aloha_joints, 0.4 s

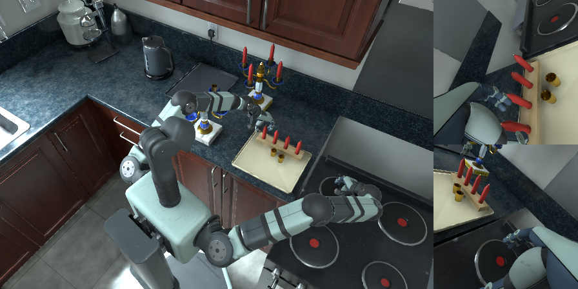R joints 130 29 -21 65 -51 -37 -16, 580 -366 150, -11 23 -97, 90 44 0, 74, tips 12 -4 104, 20 83 105, 5 83 105, -8 34 55. L joints 130 -1 17 74 -3 -24 -24, 644 50 153, 1 1 -100, -83 56 0, 44, tips 13 -11 105, 20 -68 106, 5 -67 105, -8 -34 55. Torso joints 768. Base. Camera -175 -429 1212, 45 43 -78, 68 -74 -1
[2.274, -0.019, 0.294, 1.284, -0.051, -0.411, -0.425, 0.55, 0.013, -0.011, 0.105, 0.020, -0.068, 0.106, 0.005, -0.067, 0.105, -0.008, -0.034, 0.055, 2.269, 0.502, -0.371, 1.142, -0.889, -0.654, -0.285, 0.92, 0.012, -0.004, 0.104, 0.020, 0.083, 0.105, 0.005, 0.083, 0.105, -0.008, 0.034, 0.055, 0.768, 0.000, 0.000, 0.000]

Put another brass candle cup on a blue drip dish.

[2.110, -0.129, 0.325, 1.141, -0.078, -0.387, -0.451, 0.55, 0.013, -0.010, 0.105, 0.019, -0.068, 0.106, 0.005, -0.068, 0.106, -0.008, -0.034, 0.055, 2.272, 0.500, -0.373, 1.146, -0.889, -0.653, -0.285, 0.92, 0.012, -0.005, 0.105, 0.020, 0.082, 0.105, 0.005, 0.083, 0.105, -0.008, 0.034, 0.055, 0.768, 0.000, 0.000, 0.000]
